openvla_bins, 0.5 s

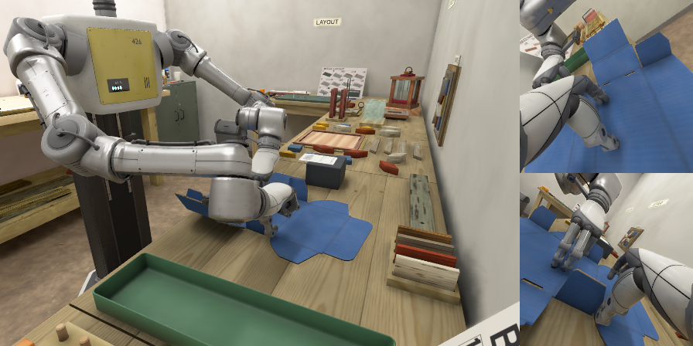R 52 112 730, 27 69 67, 54 -69 48, 28, tips 15 20 122, 17 81 124, 7 47 80, -11 43 72. L -8 79 843, 0 93 37, 27 -35 89, 79, tips 11 -4 134, 25 -98 136, 6 -99 135, -11 -43 70. Base. Camera 407, 0 -93 -37

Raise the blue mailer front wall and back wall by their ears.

117 105 127 128 128 128 69 128 128 128 128 128 128 128 128 128 128 128 128 128 128 128 128 128 128 198 128 128 128 128 128 128 128 128 128 128 128 128 128 128 128
